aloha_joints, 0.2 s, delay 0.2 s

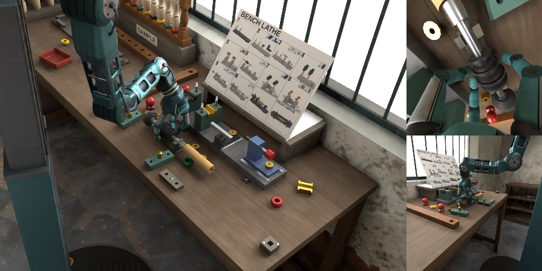R joints -49 5 88 -39 -89 -95, 348 209 36, -1 2 -100, -81 59 2, 48, tips 0 -14 152, 57 33 152, -14 8 153. Torso joints 813. Base. Camera -12 -1047 1093, 27 72 -64, 95 -30 7
[-0.859, 0.083, 1.534, -0.678, -1.549, -1.660, 0.32, 0.000, -0.014, 0.152, 0.057, 0.033, 0.152, -0.014, 0.008, 0.153, 0.813, 0.000, 0.000, 0.000]

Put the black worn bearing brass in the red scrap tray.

[-0.859, 0.082, 1.632, -0.678, -1.622, -1.725, 0.32, 0.000, -0.014, 0.152, 0.057, 0.033, 0.152, -0.014, 0.008, 0.153, 0.813, 0.000, 0.000, 0.000]
